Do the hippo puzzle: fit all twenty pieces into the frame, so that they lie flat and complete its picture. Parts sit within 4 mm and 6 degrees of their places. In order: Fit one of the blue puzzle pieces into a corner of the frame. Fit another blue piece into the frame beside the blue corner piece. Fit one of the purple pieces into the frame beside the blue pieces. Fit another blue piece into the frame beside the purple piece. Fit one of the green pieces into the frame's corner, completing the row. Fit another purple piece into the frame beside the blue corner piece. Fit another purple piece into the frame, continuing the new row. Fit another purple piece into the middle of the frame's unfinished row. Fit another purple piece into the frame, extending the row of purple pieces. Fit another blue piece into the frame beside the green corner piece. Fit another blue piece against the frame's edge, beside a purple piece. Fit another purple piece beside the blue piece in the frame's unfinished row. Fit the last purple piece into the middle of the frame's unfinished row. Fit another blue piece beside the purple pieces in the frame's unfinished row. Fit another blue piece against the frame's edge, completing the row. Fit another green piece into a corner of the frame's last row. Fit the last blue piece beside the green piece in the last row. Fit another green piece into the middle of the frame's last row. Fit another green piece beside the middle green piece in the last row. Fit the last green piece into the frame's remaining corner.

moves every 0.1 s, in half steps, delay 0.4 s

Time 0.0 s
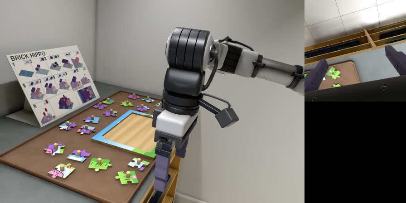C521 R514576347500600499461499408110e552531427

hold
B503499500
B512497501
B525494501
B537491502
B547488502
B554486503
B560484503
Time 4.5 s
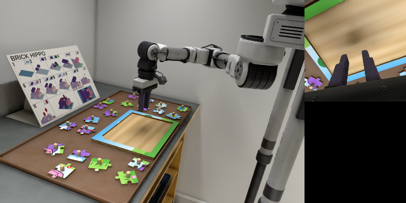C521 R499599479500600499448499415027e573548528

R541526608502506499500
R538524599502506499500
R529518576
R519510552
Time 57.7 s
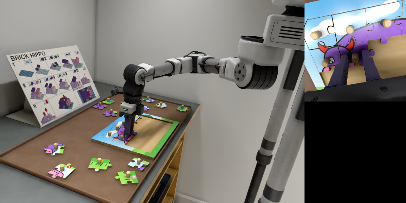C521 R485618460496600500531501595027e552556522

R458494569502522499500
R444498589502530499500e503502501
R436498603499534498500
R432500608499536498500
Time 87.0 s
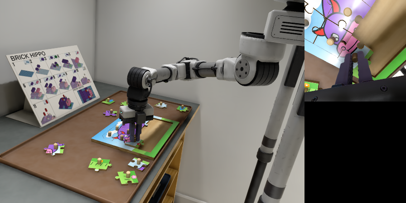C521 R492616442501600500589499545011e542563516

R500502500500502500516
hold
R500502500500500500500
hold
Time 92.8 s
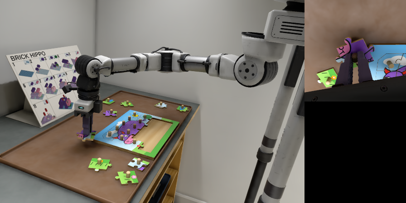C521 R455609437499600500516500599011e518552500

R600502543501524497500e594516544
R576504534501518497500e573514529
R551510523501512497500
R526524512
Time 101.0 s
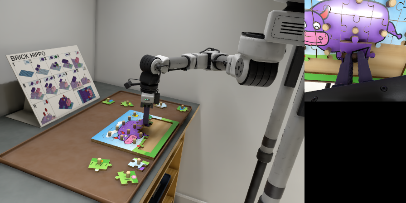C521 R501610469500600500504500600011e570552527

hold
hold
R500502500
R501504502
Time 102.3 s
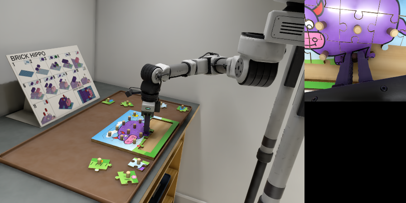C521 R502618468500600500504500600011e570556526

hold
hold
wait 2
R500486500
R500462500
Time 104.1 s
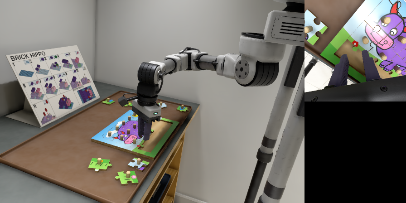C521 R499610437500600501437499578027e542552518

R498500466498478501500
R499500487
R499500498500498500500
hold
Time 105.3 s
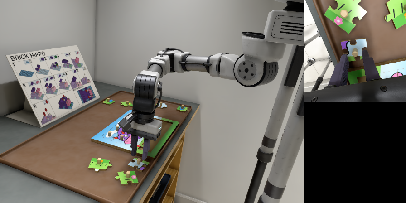C521 R498615414500600501407500536027e518552501

hold
R500500500500500500473
hold
hold
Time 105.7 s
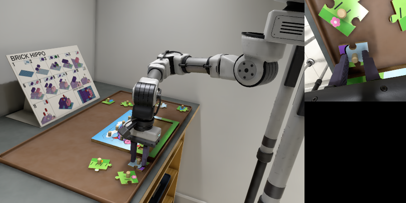C521 R498619414500600501407500536027e519555500

hold
hold
hold
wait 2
R500474500
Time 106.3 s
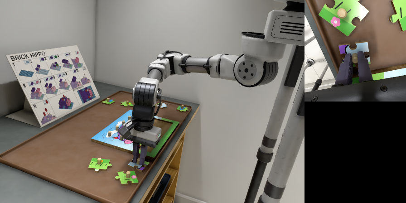C521 R498619414500600501407500536011e519555500

R499450503500502500500e500484504
R502450520500514500500
R505464544500528500500
R510482571500544500500
R514494594500558500500
R515500607500566500500
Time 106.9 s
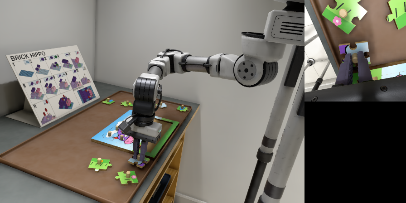C521 R498614414500600500407500537011e519553501

R515500612500570500500e614508563
R514502613502570499500
R514502613502570499500
R514500613502570499500
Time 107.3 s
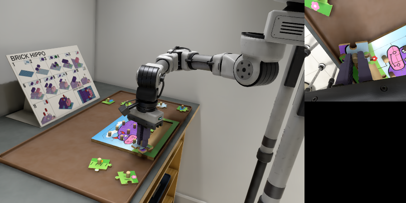C521 R500609428500600500423500564011e532551512

R515498612500570500500
R514500606501568502500e600504515
R512502595503560501500e585506510
R510502571502546499500
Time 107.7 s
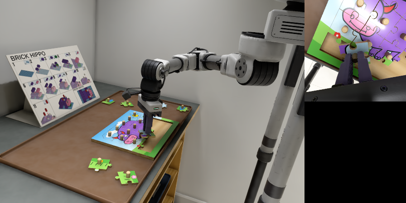C521 R503610452500600500465500594011e556552524

R505506548500530500500
R503524524500514500500
R501536509
R498526501
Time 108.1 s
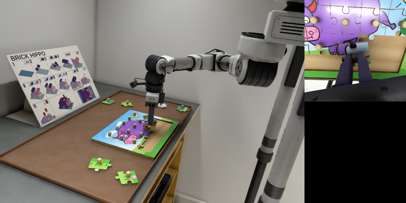C521 R506610475500600500514500599011e578552528

R499510498
hold
hold
hold
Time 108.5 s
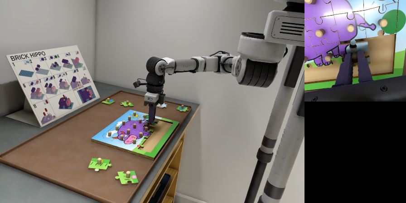C521 R507613481500600500528500596011e583554528

R500500500
R500502500
R500506500
R500510500
R500512500
R500510500
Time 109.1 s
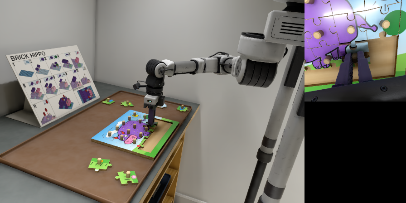C521 R507615481500600500527500596011e583555528

R500506500
hold
hold
R500500500500500500516
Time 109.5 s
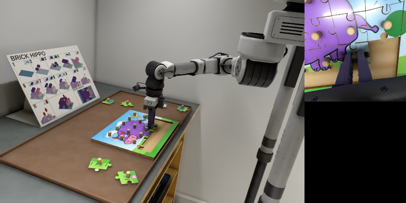C521 R507618481500600500527500596011e583555528

hold
hold
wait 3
R500488500
R500464500
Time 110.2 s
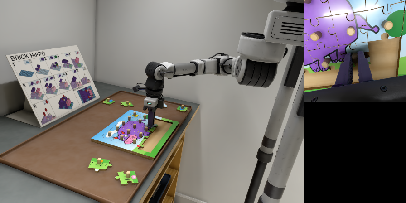C521 R507618481500600500527500596017e583556527

R503456512500492500500
R507470531500476500500
R511486558500456500500e542484501
R516496581500436500500
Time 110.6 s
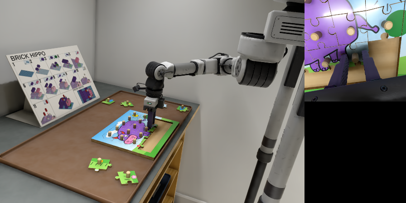C521 R507618481500600500527500596027e583555528

R518500601499422498500
R520500609499416498500
R523500612500412500500
R521500613500410500500
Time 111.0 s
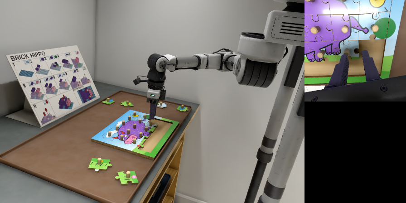C521 R508610488500600500510500600027e588551528

R521500613500410500500e535488493
R520498612499410498500e525494495
R519498607499414498500
R519500603500418500500
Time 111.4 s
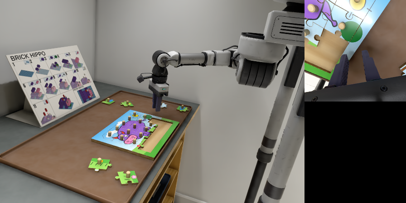C521 R512610510500600500452500588027e600545527

R516500586500432500500
R511500561500450500500
R504500535500470500500
hold
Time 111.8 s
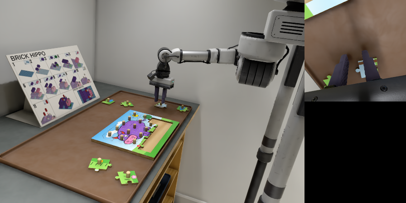C521 R517610534500600500409500541027e606543526

R501498502
hold
R500500500
R500512500
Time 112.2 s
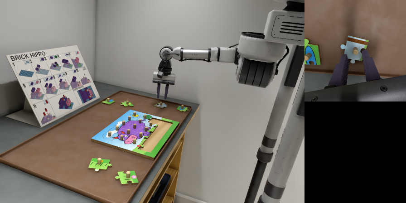C521 R520611548500600500400500504027e606542526

R500532500
R500544500
R499542498
R500528500
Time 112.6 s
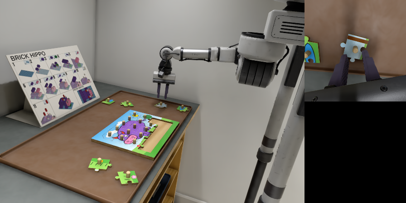C521 R520610549500600500400500503027e606542526

R500512500
hold
hold
R500500500500498500473
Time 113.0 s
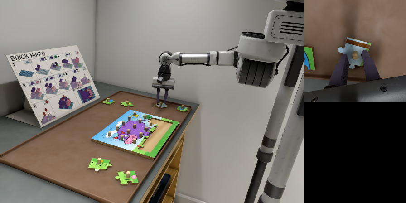C521 R520618549500600500400500503027e605546526

hold
hold
hold
hold
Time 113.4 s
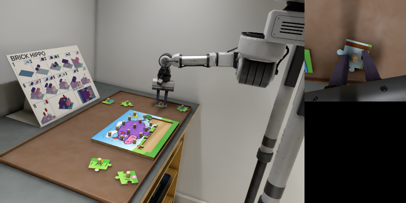C521 R520620549500600500400500503027e605546526

hold
hold
hold
hold
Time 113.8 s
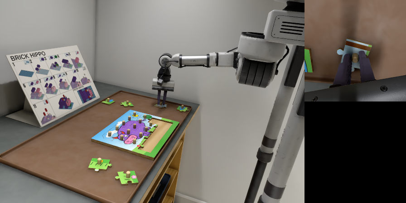C521 R520620549500600500400500502016e605546526

hold
R500474500
R499450498500504500500
R498448489500518500500
R496462477500536500500e506492499
R494482462500558500500e506498499
R495494452500576500500e506500499
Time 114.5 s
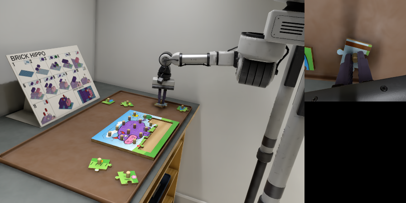C521 R520616549500600500400500502011e605545526

R493500446502586499500e500506500
R491500442503592501500
R492502440501594502500
R493502441500594500500
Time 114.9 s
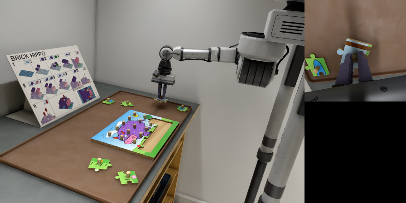C521 R519610542500600500406500535011e606542526

R491500442500594500500
R490500441500594500500
R492500440501594502500e487518501
R492500440501594502500
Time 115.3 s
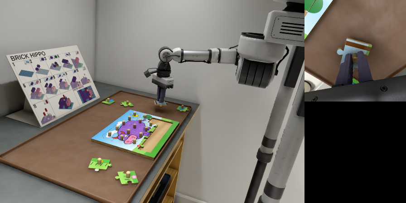C521 R517609530500600501448499586011e606543526

R491500442500594500500
R491502442500594500500
R490500441500596500500
R493500441500594500500e478524502
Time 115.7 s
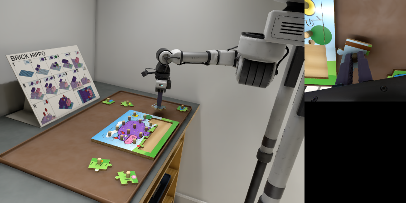C521 R515609517500600501515499599011e604545526

R492500444500588500500e478526502
R494502450500580500500e477524500
R495504464500562500500
R496508474500542500500
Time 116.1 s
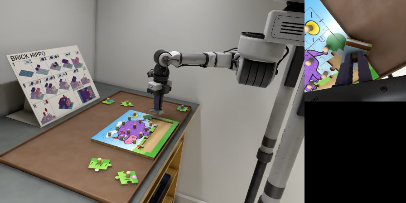C521 R513609505501600500575500566011e600548527

R499524487500522500500
R500536496
R500526500
hold
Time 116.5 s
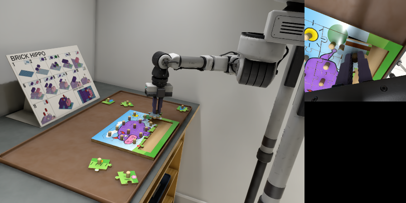C521 R512610496500600499597500524011e596553527

R501500502
hold
hold
R498500501
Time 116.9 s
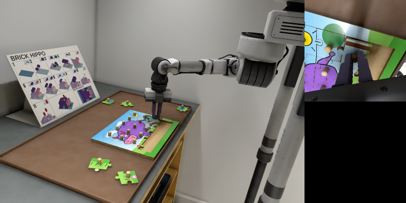C521 R512615494500600499599500514011e595556526

R498502501
R498506501
R500510500
R500512500
R500512500
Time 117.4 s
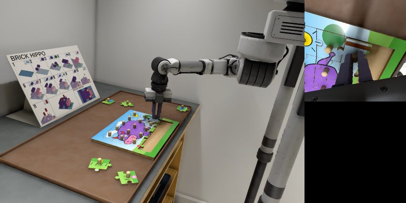C521 R512615494500600499599500514011e595556526

hold
hold
R500502500502500499516
hold
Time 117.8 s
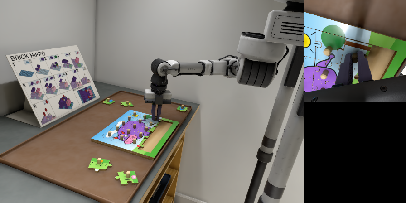C521 R511617495500600499599500514011e595557526

R500502500500500500500
hold
hold
hold
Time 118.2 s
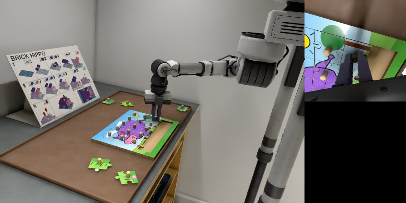C521 R512618494500600500599500514011e595557526

R500494500
R500474500
R497456502
R481462516500496500500
R460480531500492500500
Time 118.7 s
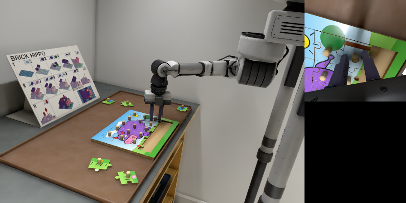C521 R512618494500600500599500514027e595557526

R435494550500490500500
R416498566500486500500
R405498575500484500500e427496502
R401498580501484502500
